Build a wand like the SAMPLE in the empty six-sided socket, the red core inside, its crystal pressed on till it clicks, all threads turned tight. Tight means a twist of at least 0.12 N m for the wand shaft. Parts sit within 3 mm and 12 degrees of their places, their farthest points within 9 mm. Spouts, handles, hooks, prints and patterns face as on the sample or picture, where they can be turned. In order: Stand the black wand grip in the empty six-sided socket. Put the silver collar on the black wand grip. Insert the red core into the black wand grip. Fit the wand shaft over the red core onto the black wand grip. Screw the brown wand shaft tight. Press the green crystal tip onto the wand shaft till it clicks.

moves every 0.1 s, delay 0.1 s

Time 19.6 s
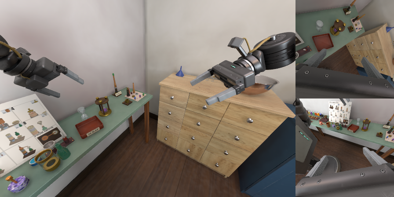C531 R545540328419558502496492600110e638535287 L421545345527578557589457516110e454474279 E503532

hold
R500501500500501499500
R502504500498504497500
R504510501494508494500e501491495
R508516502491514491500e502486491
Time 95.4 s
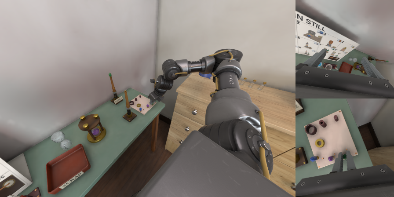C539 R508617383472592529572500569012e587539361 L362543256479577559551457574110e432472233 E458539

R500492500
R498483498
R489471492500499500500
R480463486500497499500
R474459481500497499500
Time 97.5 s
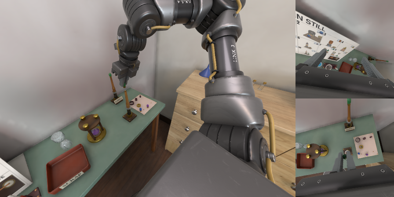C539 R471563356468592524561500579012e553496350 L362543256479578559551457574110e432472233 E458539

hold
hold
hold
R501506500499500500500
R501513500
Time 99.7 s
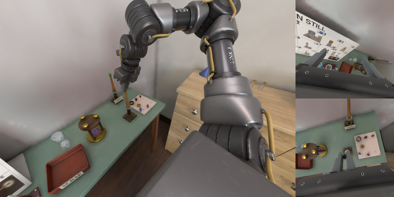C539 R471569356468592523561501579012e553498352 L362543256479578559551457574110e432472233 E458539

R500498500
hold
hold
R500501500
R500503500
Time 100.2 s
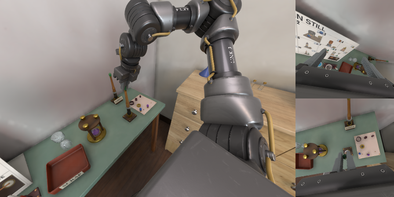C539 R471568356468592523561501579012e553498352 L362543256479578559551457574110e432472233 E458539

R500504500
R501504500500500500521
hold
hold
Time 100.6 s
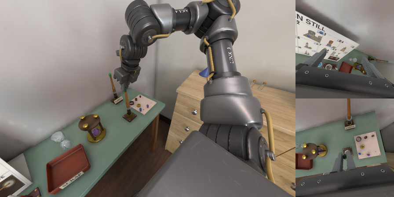C539 R471570356468592523561501579021e553499353 L362543256479577559551457574110e432472233 E458539

hold
hold
hold
R500498499
R503492497
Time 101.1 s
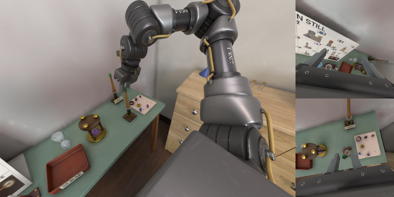C539 R471570356468592523561501579033e553499353 L362543256479578559551457574110e432472233 E458539

R506484495
R513475491
R520468486
R526469481
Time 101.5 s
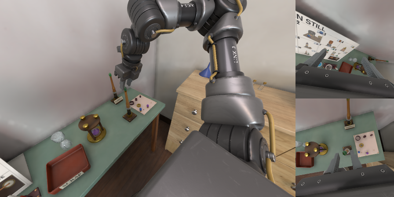C539 R474564354468592523561501579033e557496350 L362543256479578559551457574110e432472233 E458539

R528473480
R524481484e523492486
R516487489
R509493493
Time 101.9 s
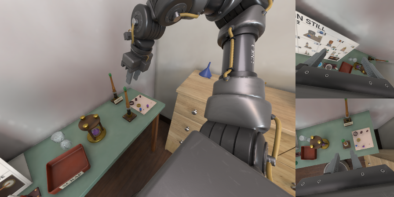C539 R484552347467591524561501579033e567492345 L362543256479577559551457574110e432472233 E458539

R505496496
hold
hold
hold
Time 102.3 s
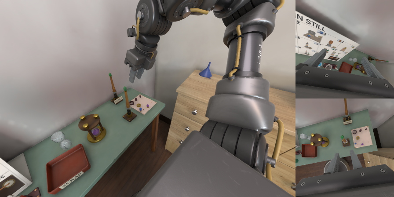C539 R487550345468592523561501579033e570492343 L362543256479578559551457574110e432472233 E458539

hold
hold
hold
hold
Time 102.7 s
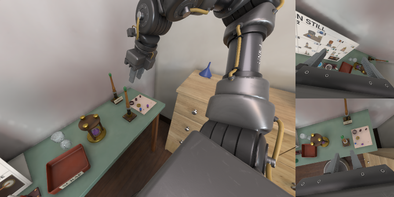C539 R487550345468592523561501579033e570491343 L362543256479578559551457574110e432472233 E458539

hold
hold
hold
hold
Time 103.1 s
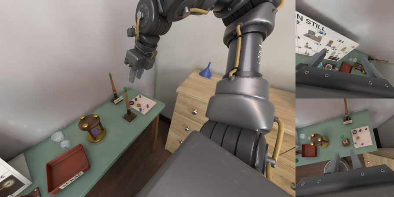C539 R487550345468592523561501579033e570491343 L362543256479578559551457574110e432472233 E458539

done
